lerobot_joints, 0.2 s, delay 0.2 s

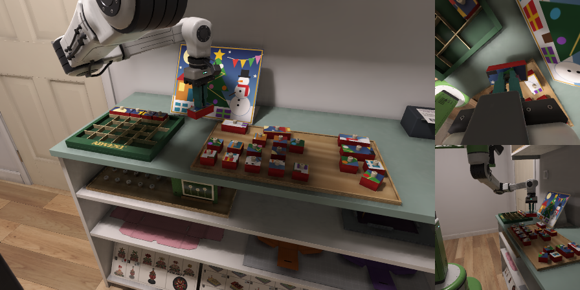R joints -67 66 90 111 -67 -98 -107, 717 50 111, 0 0 -100, 90 -44 0, 12. Torso joints 454. Base. Camera -86 -238 467, 82 23 -52, 27 -96 0
{"j1.pos": -66.7, "j2.pos": 65.7, "j3.pos": 90.4, "j4.pos": 111.4, "j5.pos": -67.2, "j6.pos": -98.3, "j7.pos": -107.3, "grip.pos": 12, "t1.pos": 454.2, "forward.pos": 0.0, "left.pos": 0.0, "turn_left.pos": 0.0}

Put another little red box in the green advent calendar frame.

{"j1.pos": -78.4, "j2.pos": 65.9, "j3.pos": 90.6, "j4.pos": 108.3, "j5.pos": -66.8, "j6.pos": -97.2, "j7.pos": -107.7, "grip.pos": 0, "t1.pos": 455.3, "forward.pos": 0.2, "left.pos": 0.0, "turn_left.pos": 0.0}
